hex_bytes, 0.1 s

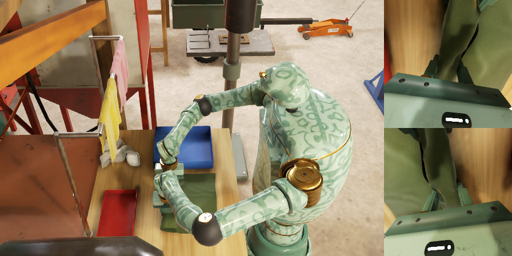R -89 1218 993, 1 99 -14, -100 1 -1, 43. L -87 1219 881, 1 99 14, 100 -1 1, 42. Base. Camera 1235, 0 66 75, 100 0 0

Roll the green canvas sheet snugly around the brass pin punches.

800800800800800800A7B800800800800800800A87800800800
